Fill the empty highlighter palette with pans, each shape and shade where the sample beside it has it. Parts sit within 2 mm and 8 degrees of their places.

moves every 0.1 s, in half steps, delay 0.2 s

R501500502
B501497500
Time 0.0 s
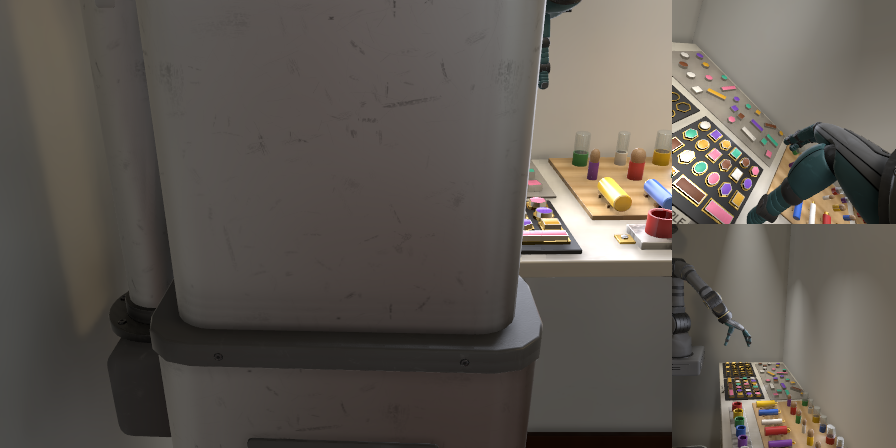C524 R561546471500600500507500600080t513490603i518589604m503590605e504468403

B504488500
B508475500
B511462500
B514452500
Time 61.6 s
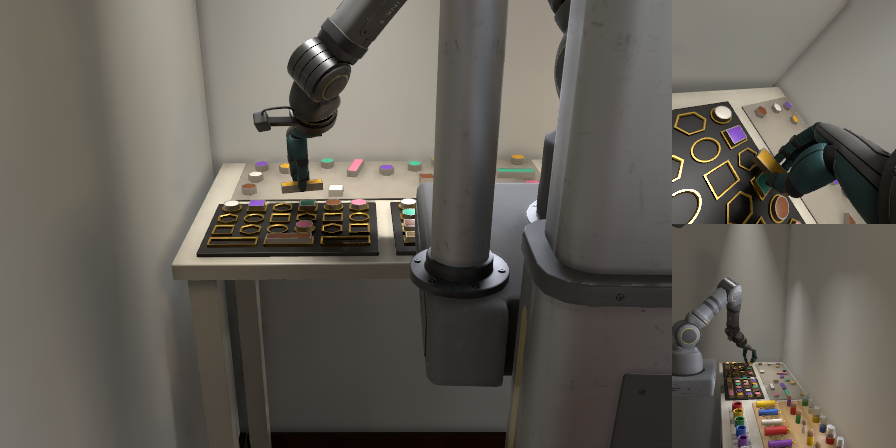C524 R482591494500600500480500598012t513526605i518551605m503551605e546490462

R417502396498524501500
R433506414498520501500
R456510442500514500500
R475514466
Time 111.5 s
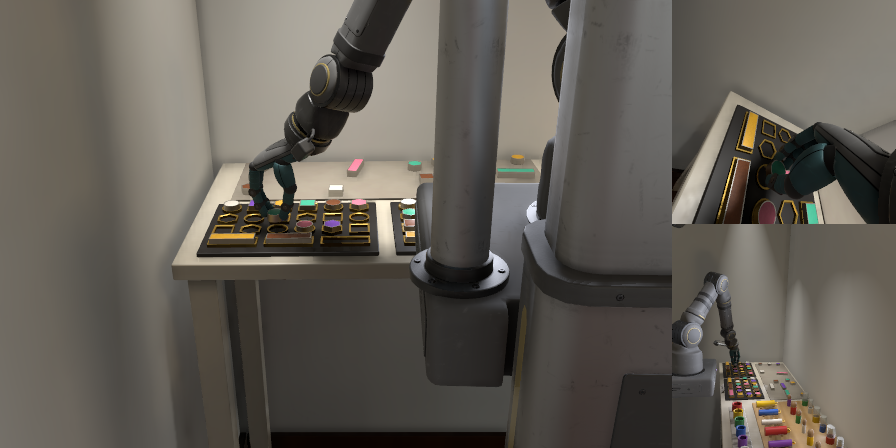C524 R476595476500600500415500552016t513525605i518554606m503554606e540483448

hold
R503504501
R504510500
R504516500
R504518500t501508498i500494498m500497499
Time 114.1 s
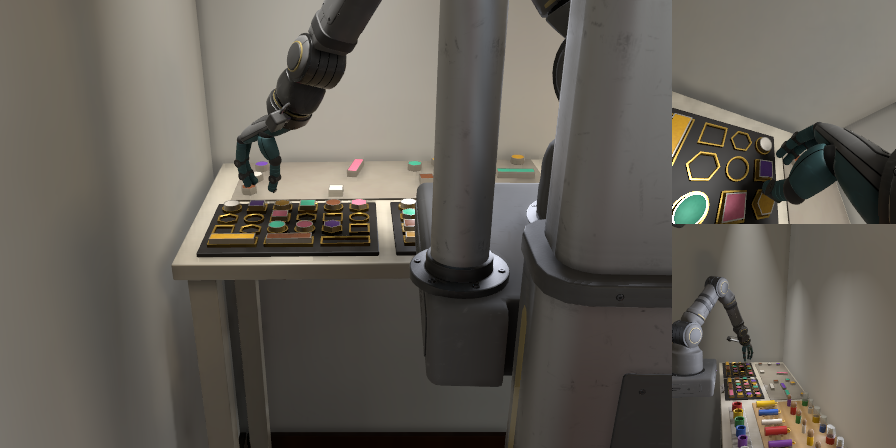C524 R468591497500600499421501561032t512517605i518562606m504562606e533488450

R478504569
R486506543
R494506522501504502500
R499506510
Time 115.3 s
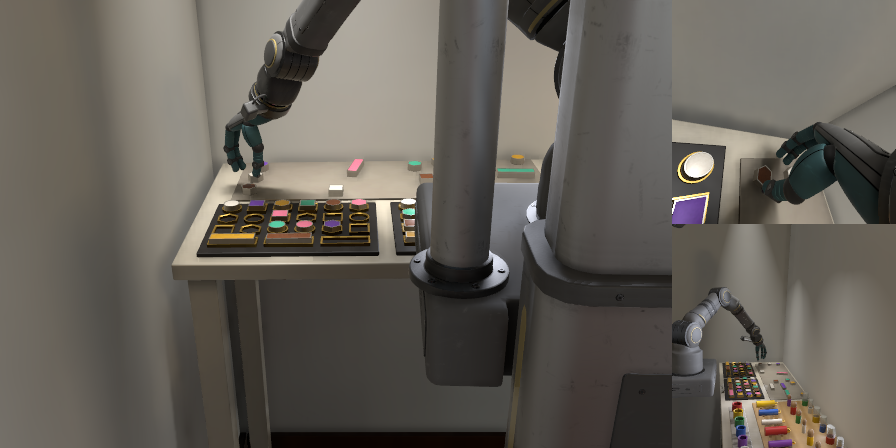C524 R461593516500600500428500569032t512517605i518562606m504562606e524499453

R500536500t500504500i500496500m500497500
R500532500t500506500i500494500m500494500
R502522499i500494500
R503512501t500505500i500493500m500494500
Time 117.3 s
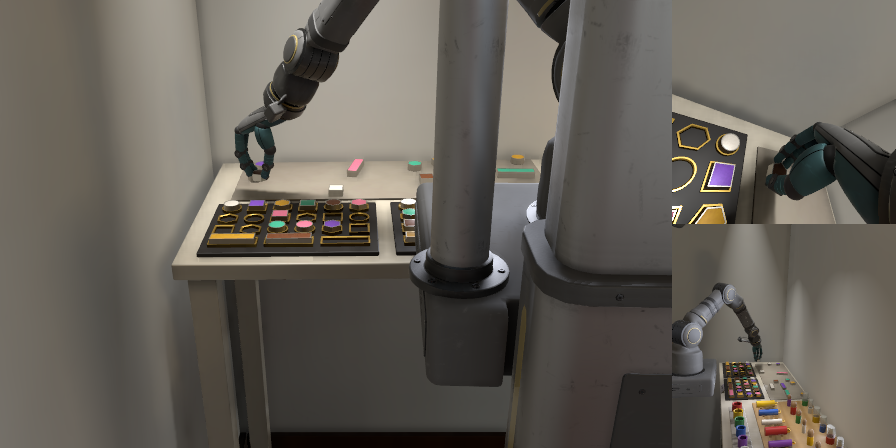C524 R467592509500600500417500555016t513524604i517552605m503555605e534494457

R553496433500452500500t500510497
R552496434498452501500i500494498m501495498
R553496436498452501500e576494518
R551498437498454501500e568496513
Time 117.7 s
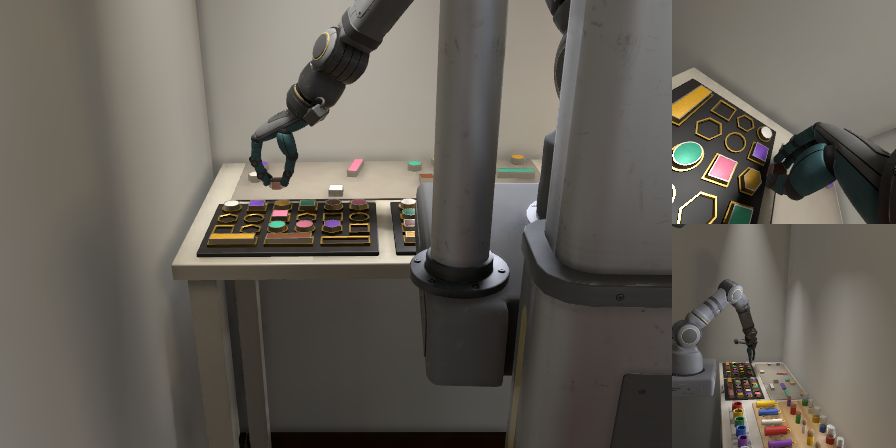C524 R475592498500600500405500532015t513525604i518552605m503555605e548490463

R546502445500460500500
R540506453500466500500
R527510467500478500500
R517514481498486501500
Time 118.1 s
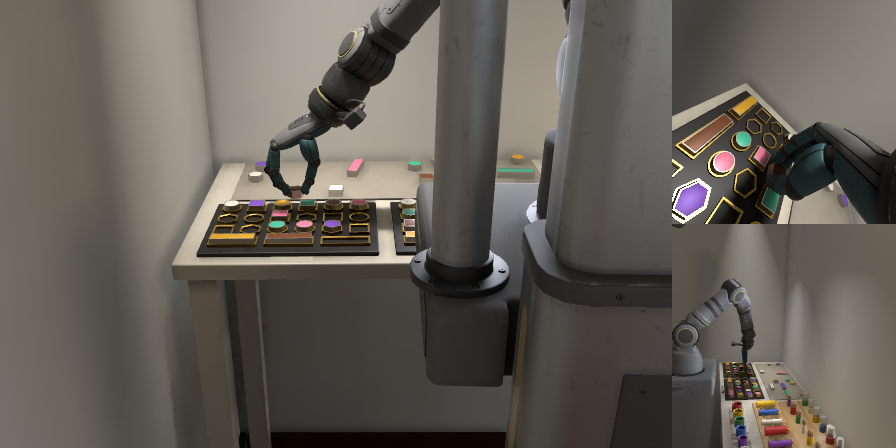C524 R483592489500600500400500509015t513525604i518551605m504555605e559490466

R508516490
R505516497
hold
R501506502
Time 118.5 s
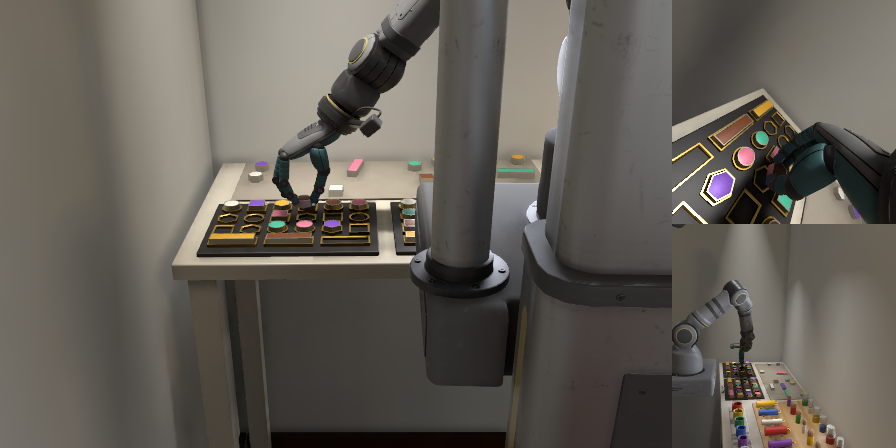C524 R486594485500600500400500501015t513525604i518551605m504555605e563491467

R501502502
hold
hold
R503500498500490500500
R505502497500480500500
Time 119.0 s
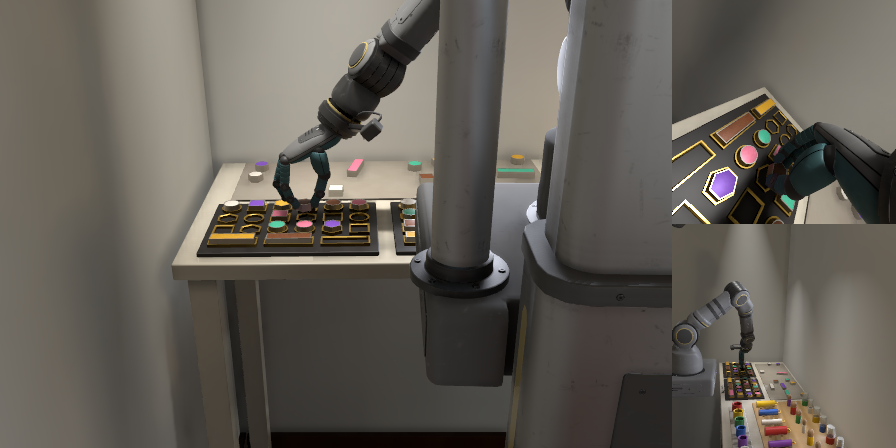C524 R486595486500600500400500501015t513525604i518551605m504555605e563492469

R505504497500470500500
R506504499500468500500t499510497i499496499
R506510499500476500500
R504514500500486500500t500507498i500497499m500496499
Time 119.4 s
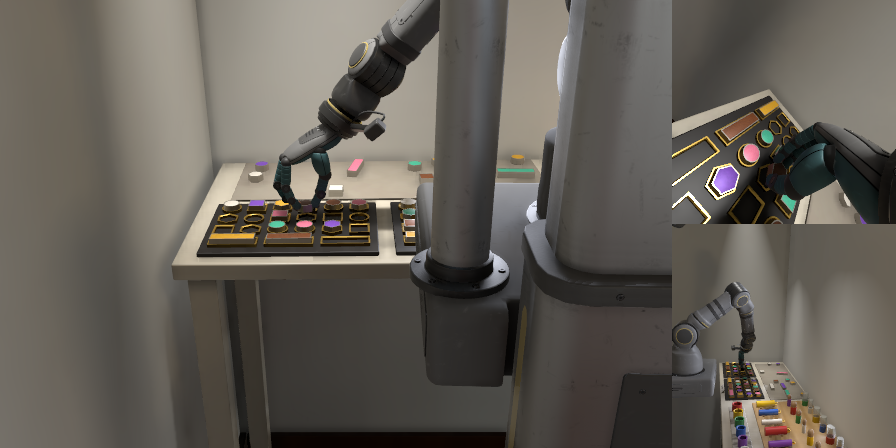C524 R486595485500600500400500492015t513525604i518551605m504555605e564493469

R502516499t500502500i500499500m500498500
R500514500t501499500i501500500m500501500
R502510499t501499500i500501500
Rt501498500i500502500m500502500
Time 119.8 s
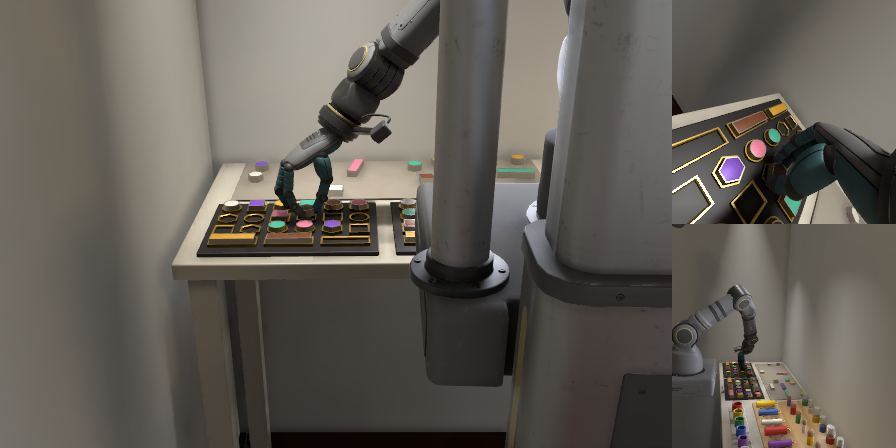C524 R486597485500600500402500482016t512525604i518552605m504556605e564496472

Rt500498500i500503500m500503500
Rt500497500i500503500
Ri500504500
hold
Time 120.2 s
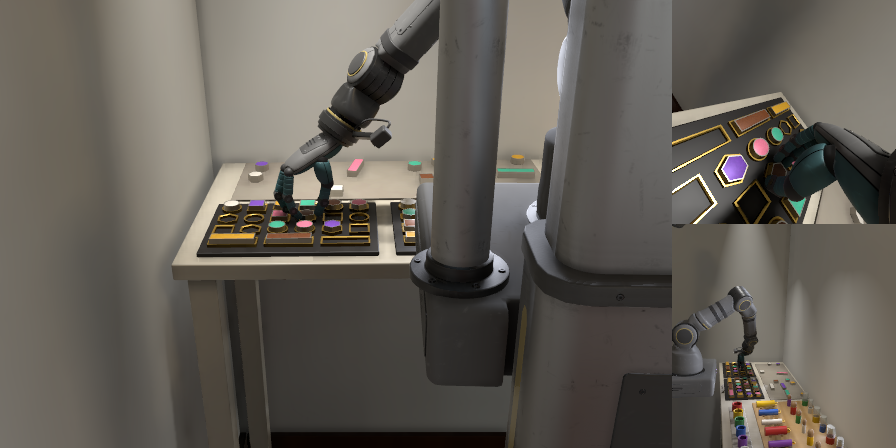C524 R486599485500600500402500482020t513523604i518554605m504558605e564497472

R501496502
R501488502i500501500
R502476503
R506464510500502500500i500501500
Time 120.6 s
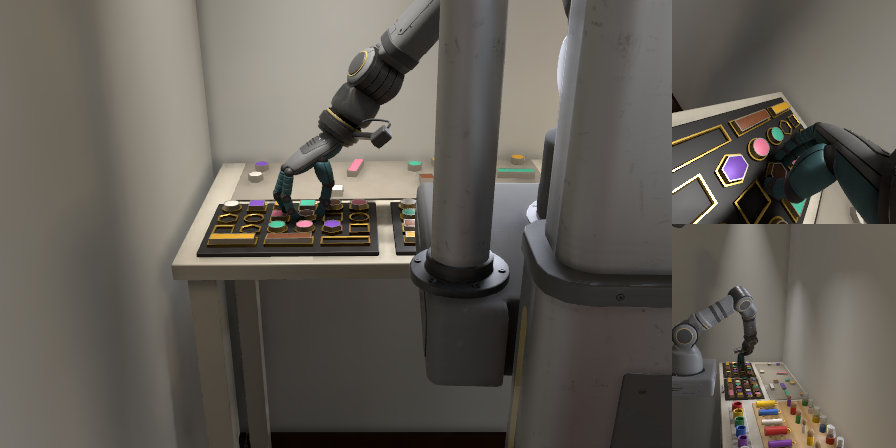C524 R487599485500600500402500482025t513520604i518557605m504559605e564497472

R513456525500506500500t500497500i499504500m500502500
R522460552500512500500m500503500
R533472578500520500500t500497500
R540484597500524500500
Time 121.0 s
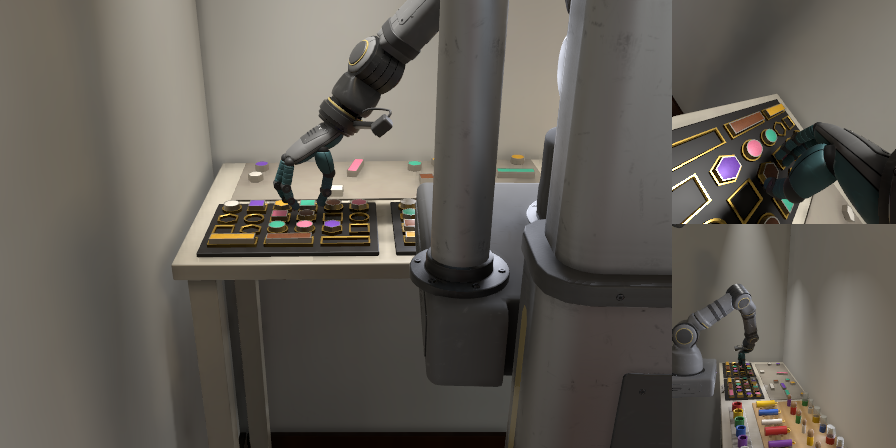C524 R487594486500600500401500483026t513520604i518559605m504559605e565494470

R543494607500526500500
R543500603500524500500
R537504590500522500500
R529506564501516502500
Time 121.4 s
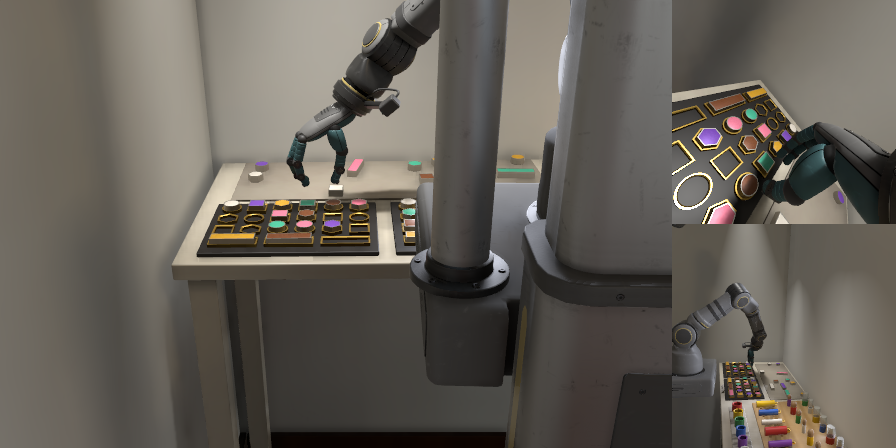C524 R492591500500600500400500494032t513517604i517562605m504562605e568494470

R516506539501510502500
R510506520
R505506509
hold
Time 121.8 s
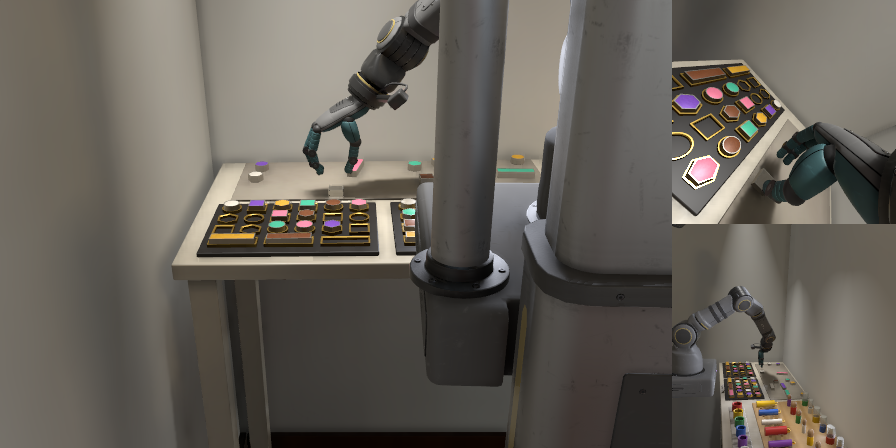C524 R497592512500600500400500504032t513517604i517562605m504562605e569497472

hold
hold
R501512497
R501524497500502500500
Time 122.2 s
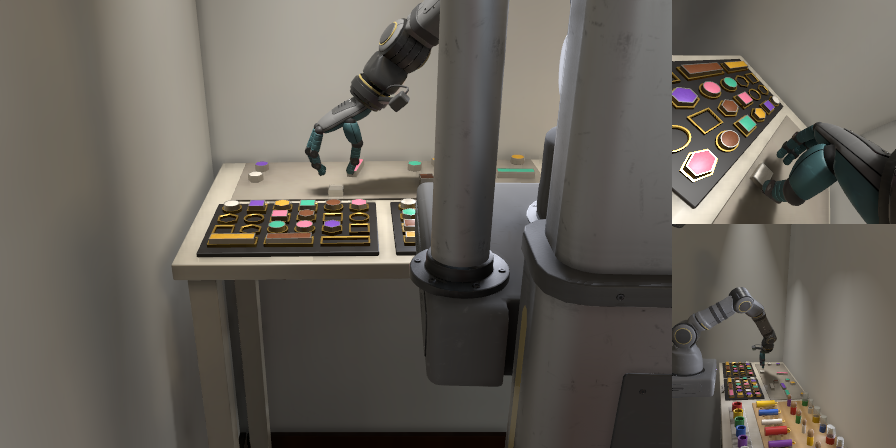C524 R497593513500600500400500505032t513517604i517562605m504562605e570498473

R501534497
R499538498t500503500i500498500m500497500
R500532500t500505500i500495500m500495500
R500524500m500495500
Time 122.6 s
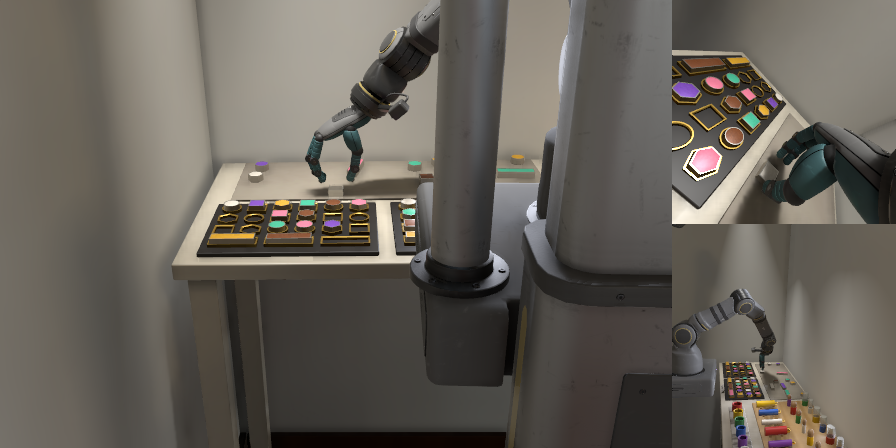C524 R497596512500600500400500506032t513517604i517562605m504562605e569499474

Rt500504500i500495500m500495500
Rt500503500i500495500m500495500
Rt500503500m500495500
Rt500501500i500499500m500499500
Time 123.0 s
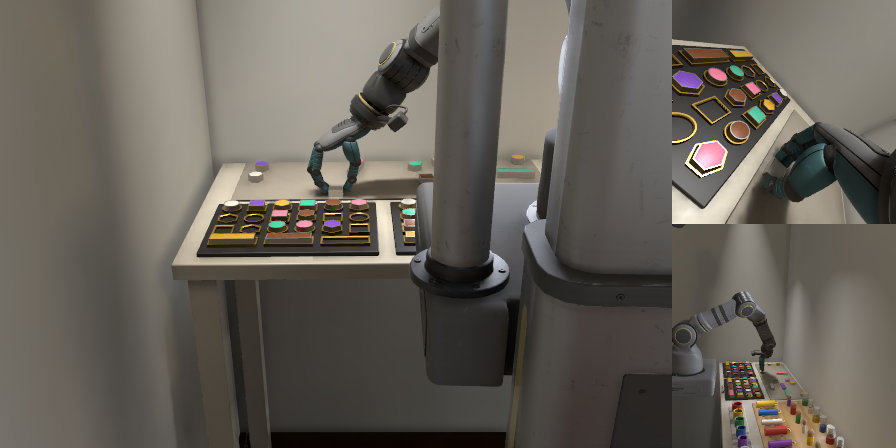C524 R497600512500600500400500506022t513522604i517556605m504556605e569502475

Rt500505499i500498499m500499499
Rt501509497i500495498m500498498
R502498499t501510497i500494498m500497498
R502488499t501510497i500493498m500496498
R501474497m500496499
R500458488
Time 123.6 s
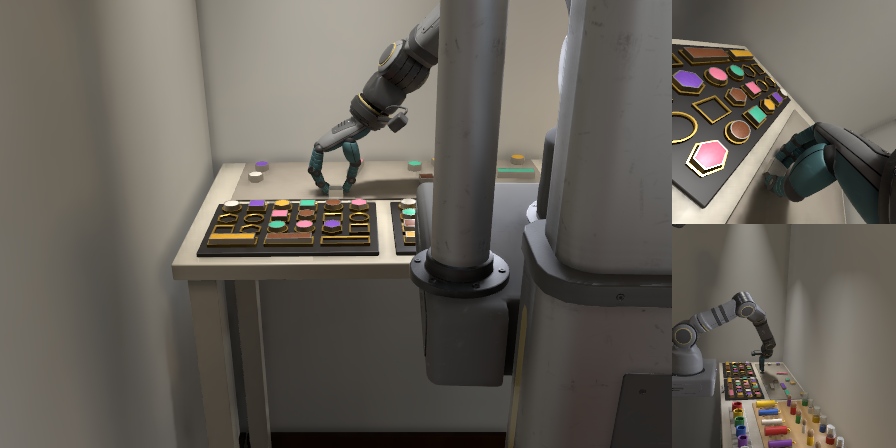C524 R497600512500600500400500506019t513523604i518555605m503555605e569502476

R501450474500498500500
R498456445
R497470420500496500500
R494484401500496500500
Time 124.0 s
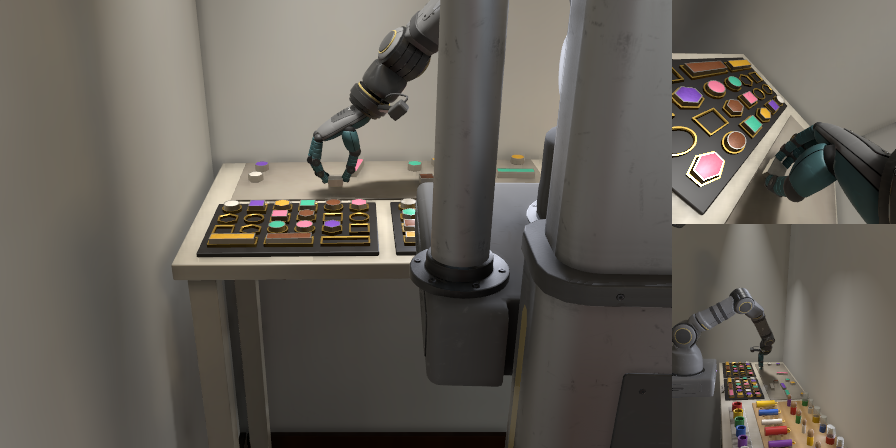C524 R497594510500600500400500505018t513524604i518555605m503555605e570499473

R496494393500494500500
R496500400
R496504416500496500500
R498510443
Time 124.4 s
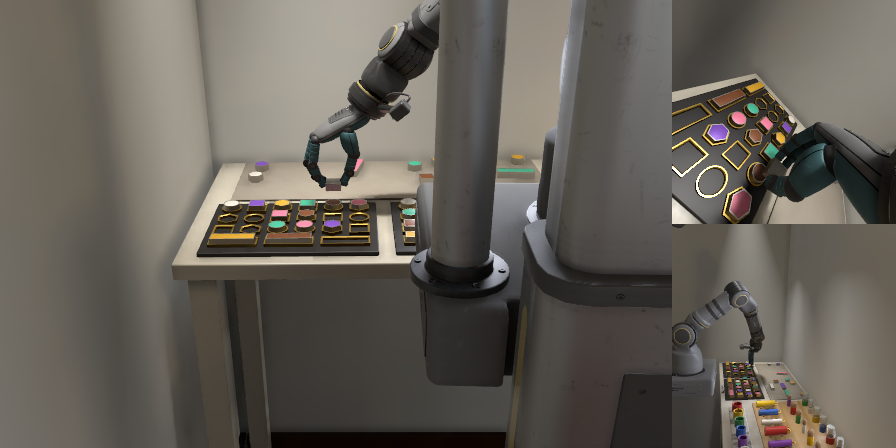C524 R496591495500600500400500503018t513524604i518555605m503555605e572492468

R500514465
R501516486
R501516495
hold
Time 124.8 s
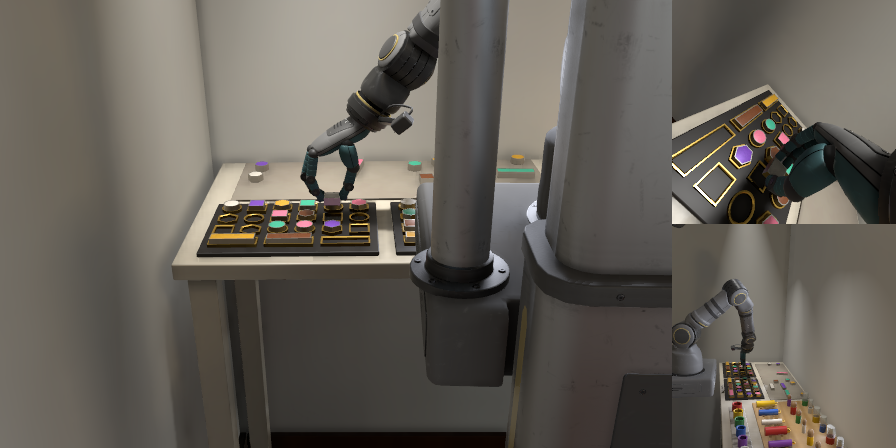C524 R496593486500600501400500502018t513524604i518555605m503555605e572490466

R500506500
hold
hold
hold
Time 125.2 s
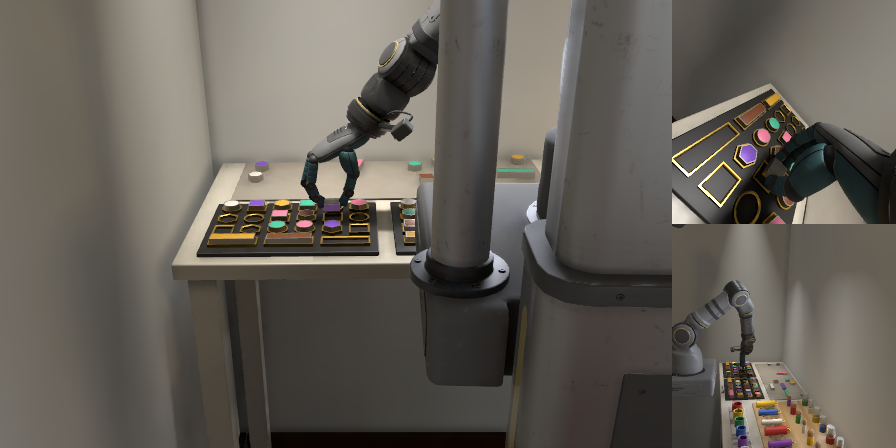C524 R496595486500600500400500502018t513524604i518555605m503555605e572491468

R503506501499498498500
R503512501
R503516501500498500500
R503518501500498500500t500507499i500495499m500497499
R503514501t500502500i500498500m500499500
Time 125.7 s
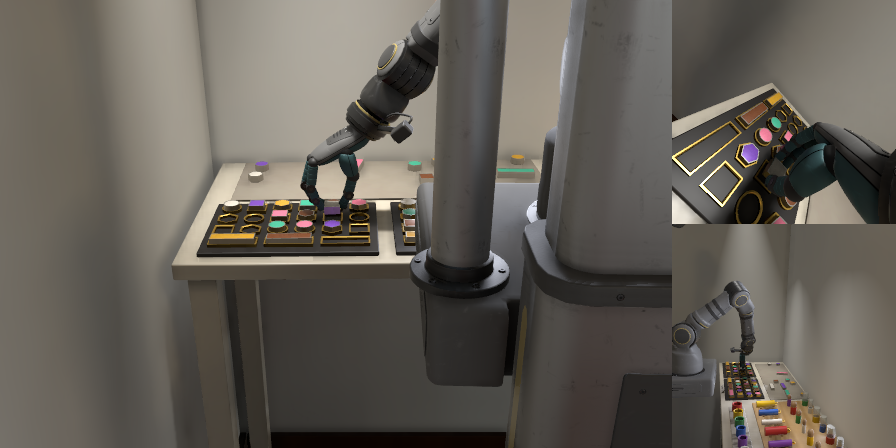C524 R496596485500600500400500501018t513524604i518555605m503555605e572492468

R502510499t500499500i500501500m500501500
Ri500502500m500502500
Rt500499500i500502500m500502500
Rt500499500i500502500m500502500
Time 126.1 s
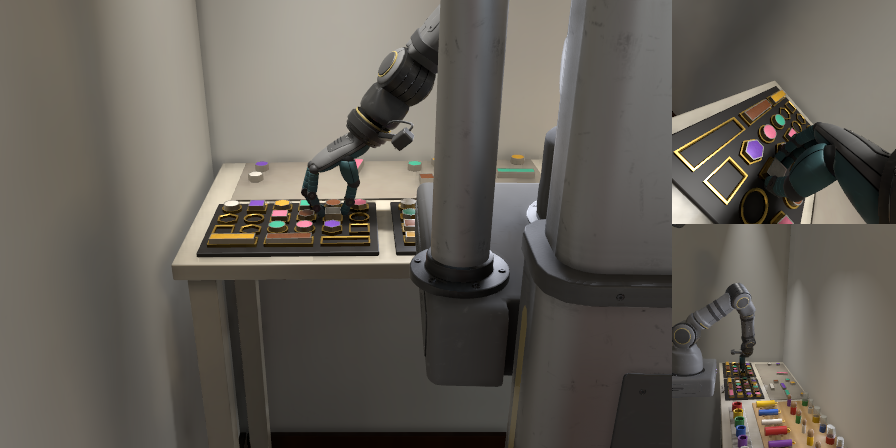C524 R496599485500600500400500500021t513522604i518555605m503556605e572494470

hold
Rm500502500
Ri500501500
hold
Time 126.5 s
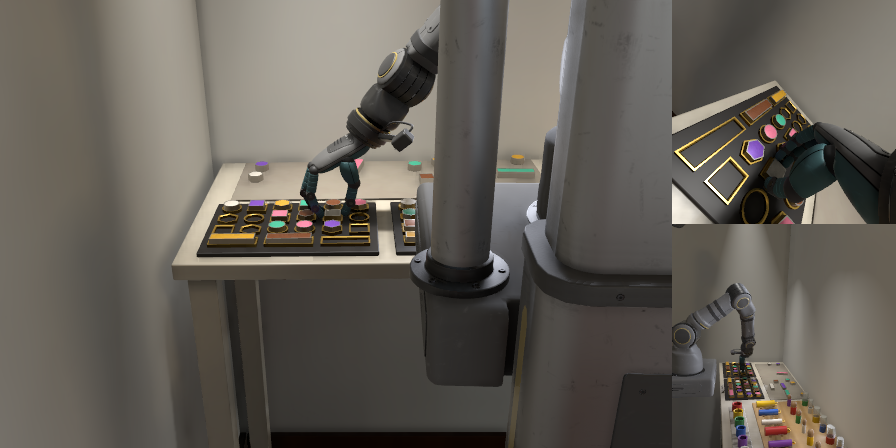C524 R496599485500600500400500500024t513521604i518558605m503558605e572494470

R501498502
R501488502
R502478503m500501500
R509464511500502500500t500499500
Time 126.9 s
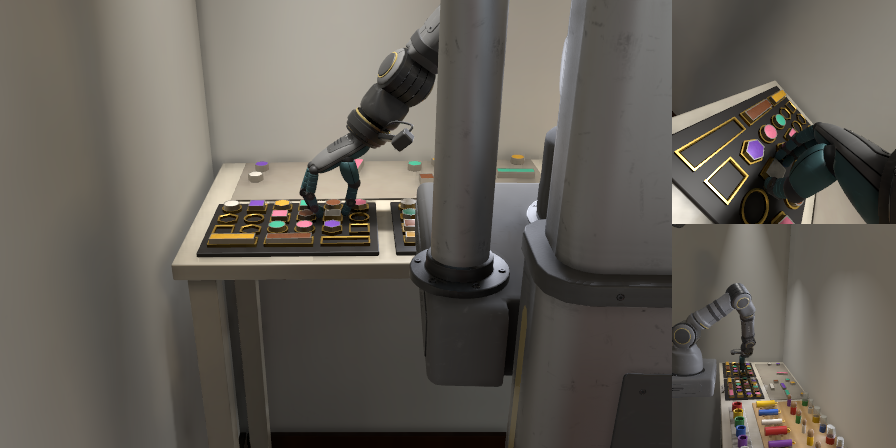C524 R496599485500600500400500500025t513521604i518558605m503559605e572494470

R520458525500504500500t500497500i500503500m500502500
R536462553500508500500t500496500m500503500
R552472576500510500500i500503500m500502500
R565484597500512500500e532506499
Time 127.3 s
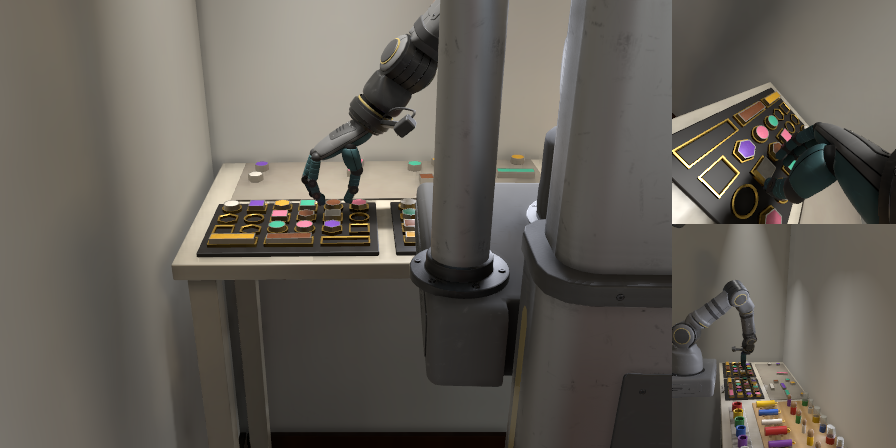C524 R497593488500600500400500501027t513520604i518560605m503560605e573491467

R574492608500512500500e530514508
R577498613500514500500e528520511
R578500614500514500500e525524515
R579500613500514500500e523530519
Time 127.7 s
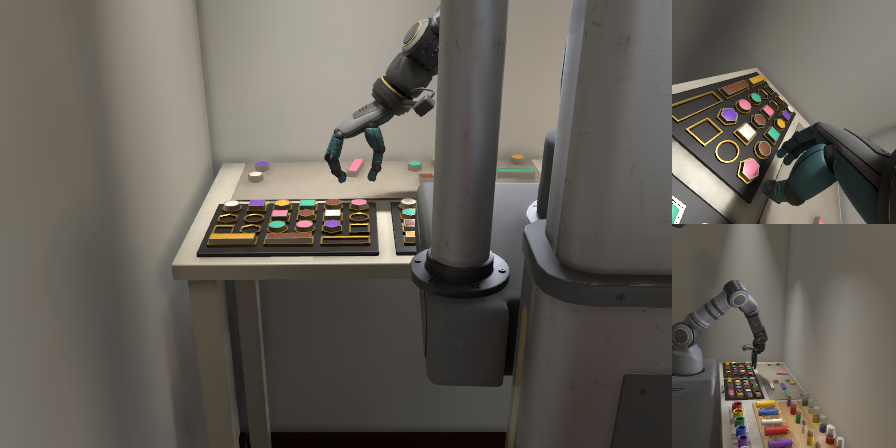C524 R507591502500600500400500507032t513517604i518562605m503562605e577491466

R578500614501514502500e520532521
R579500613500514500500e518536522
R577500610500514500500e512540523
R569502601500514500500
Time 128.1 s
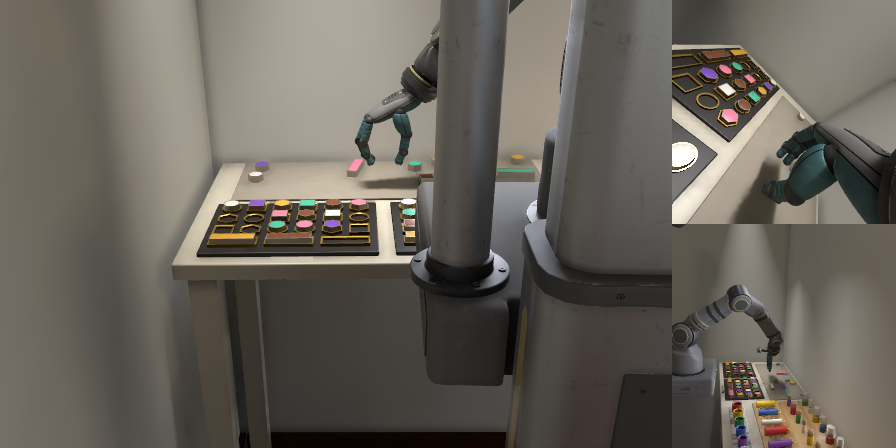C524 R519591520500600500401500515032t513517604i518562605m503562605e581495469

R559504588502512499500
R544506562
R528508539502506499500
hold
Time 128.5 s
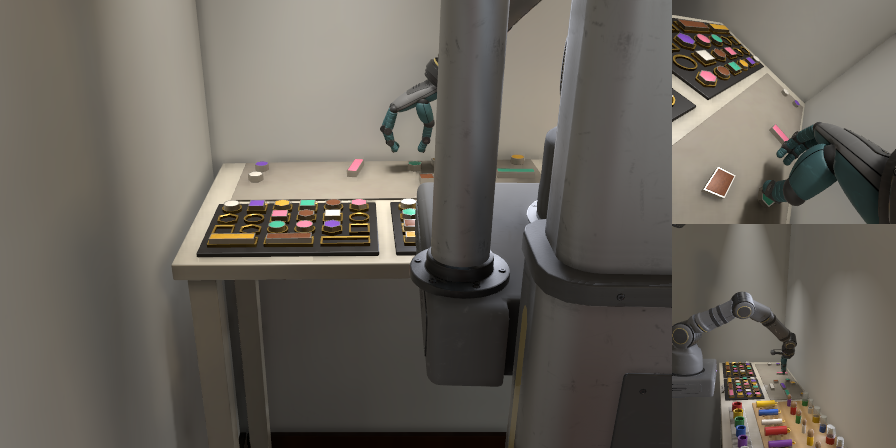C524 R529591536500600500402500522032t513517604i518562605m503562605e583502473

R505504509
R501502502
hold
hold
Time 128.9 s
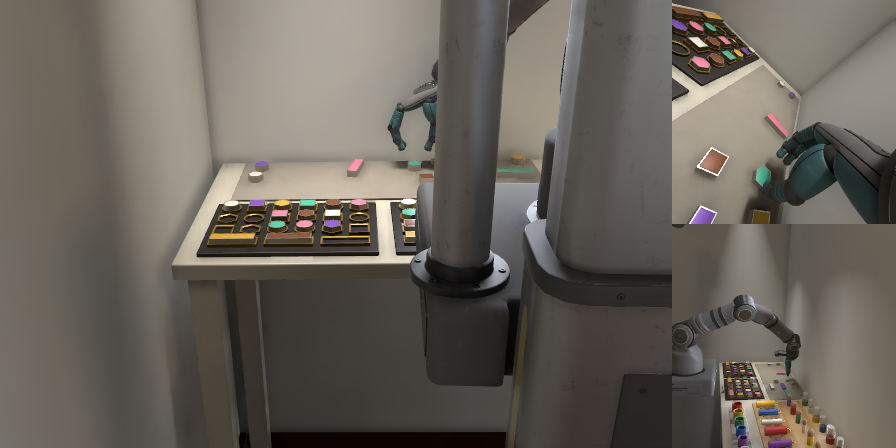C524 R531592540500600500403500524032t513517604i518562605m503562605e583504475

hold
R502512499
R501524497
R501536497
R501538497t500502500i500497500m500497500
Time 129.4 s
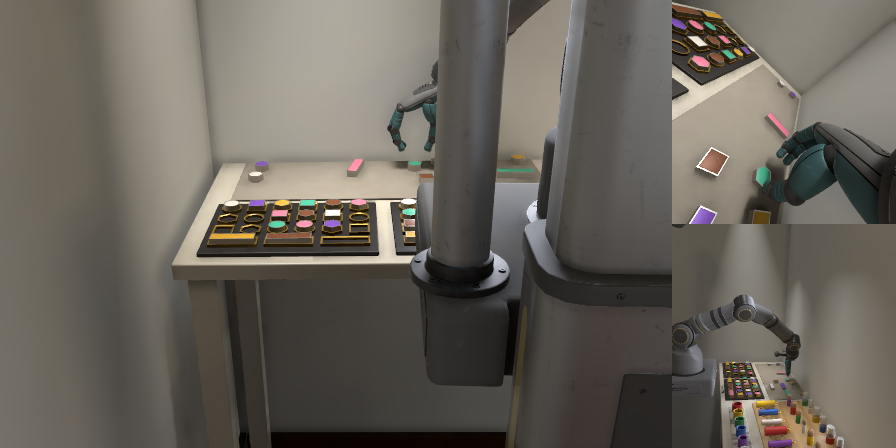C524 R531593540500600500403500524032t513517604i518562605m503562605e583505475

R502532499t500505500i500495500m500495500
R502522499m500495500
R500512500i500495500m500495500
R500506500t500503500i500495500m500495500
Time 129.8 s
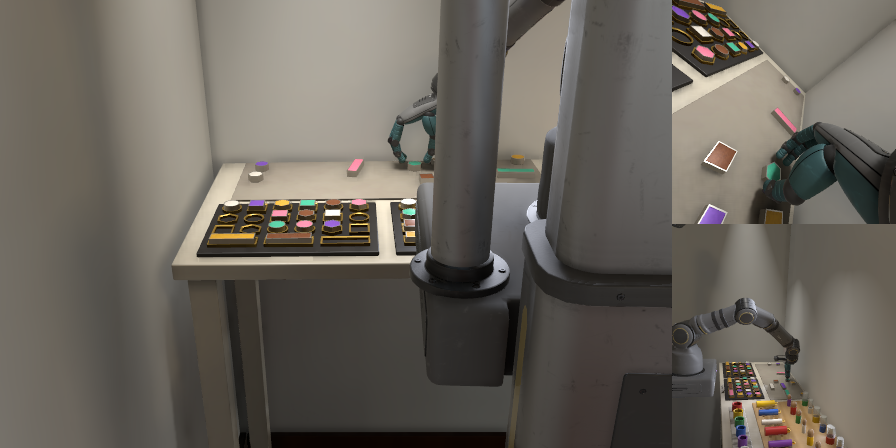C524 R531598539500600500403500524028t513519604i518560605m503560605e583508476

Rt500503500i500495500m500495500
Rt500499500i500499500m500499500
Rt500504499i500498499m500499499
Rt501508498i500496498m500498499
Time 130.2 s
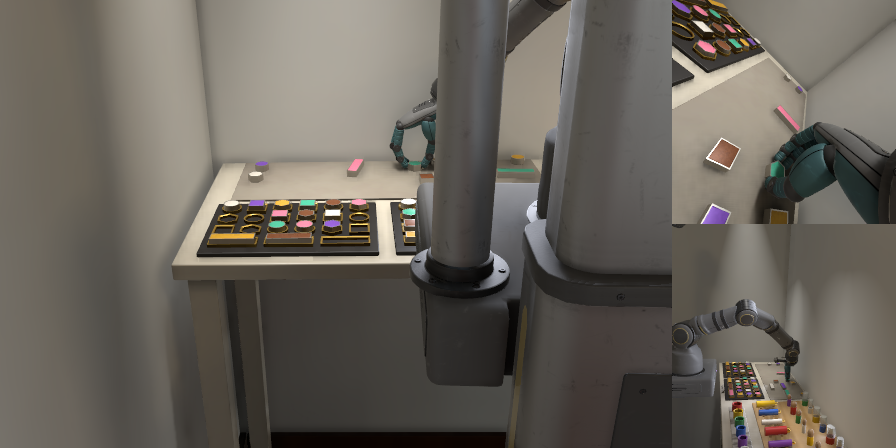C524 R531600539500600500403500524020t513522604i518555606m503555606e583509477

R502498499t501511497i499494498
R502488499m500497499
R499474498t501508498
R489458493t500506499i500495499
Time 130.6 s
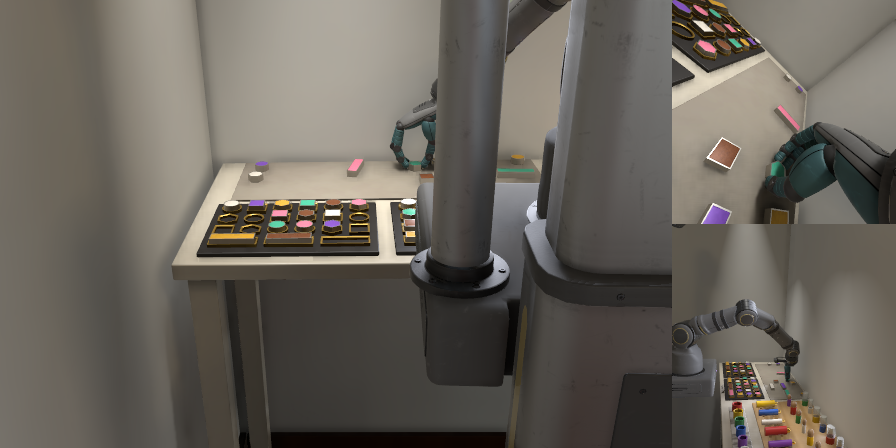C524 R531600539500600500403500524019t513523604i518554605m503554605e583509477

R473450481500498500500
R444456461500494500500
R418468442498492501500i500496499
R398482426498490501500
